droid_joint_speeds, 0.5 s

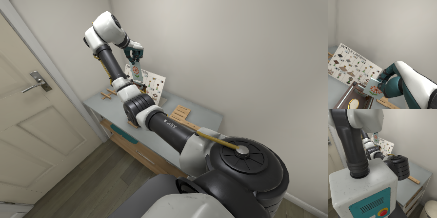R joints 68 0 65 -41 -105 54, 626 -340 1191, 13 -7 -99, 30 -95 11, 0, tips 15 40 123, 24 52 125, 6 52 124, -10 42 56, -22 42 51. Torso joints 375. Base. Head -41 46. Camera 64 -56 1476, 51 -46 -73, -66 -75 1

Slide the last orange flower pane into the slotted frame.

[-0.08, -0.30, -0.06, -0.22, -0.02, 0.16, 1.00, 0.000, 0.000, 0.000, -0.001, -0.003, -0.001, 0.000, 0.000, 0.000, 0.001, 0.003, -0.003, 0.000, 0.000, 0.000, 0.000, 0.000, 0.000, 0.000, 0.00, 0.00]
